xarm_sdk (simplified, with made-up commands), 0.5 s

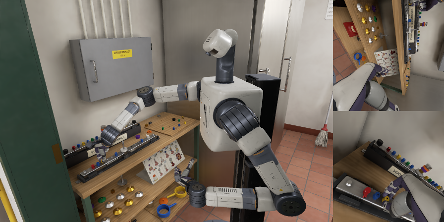R 654 -154 53, 5 -5 -100, 64 -77 7, 6, tips 15 34 124, 24 55 125, 6 56 124, -10 43 56, -22 41 51. L 214 -46 53, -29 -92 25, -64 38 66, 96, tips 15 12 123, 21 -106 124, 4 -106 125, -13 -107 122, -28 -104 102. Base. Camera 330 808 662, -4 -94 -34, -100 6 -4
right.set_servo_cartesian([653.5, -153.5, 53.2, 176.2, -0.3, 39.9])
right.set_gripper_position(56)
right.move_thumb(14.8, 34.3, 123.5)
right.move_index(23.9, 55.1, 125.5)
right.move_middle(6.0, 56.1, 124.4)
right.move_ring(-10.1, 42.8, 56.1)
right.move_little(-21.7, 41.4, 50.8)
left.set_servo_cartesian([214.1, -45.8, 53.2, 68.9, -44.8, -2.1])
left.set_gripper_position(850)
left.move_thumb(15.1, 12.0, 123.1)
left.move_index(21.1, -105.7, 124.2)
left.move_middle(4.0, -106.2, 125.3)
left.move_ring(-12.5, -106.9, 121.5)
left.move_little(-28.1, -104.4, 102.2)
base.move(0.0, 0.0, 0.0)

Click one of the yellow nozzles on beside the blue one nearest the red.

right.set_servo_cartesian([652.1, -153.2, 53.6, 172.8, 0.2, 39.9])
right.set_gripper_position(0)
right.move_thumb(17.3, 53.7, 116.9)
right.move_index(21.1, 43.9, 121.0)
right.move_middle(5.6, 47.5, 120.8)
right.move_ring(-10.2, 43.1, 55.9)
right.move_little(-21.3, 41.4, 50.7)
left.set_servo_cartesian([215.4, -45.7, 53.2, 69.0, -44.7, -2.1])
base.move(0.0, -0.1, 0.0)
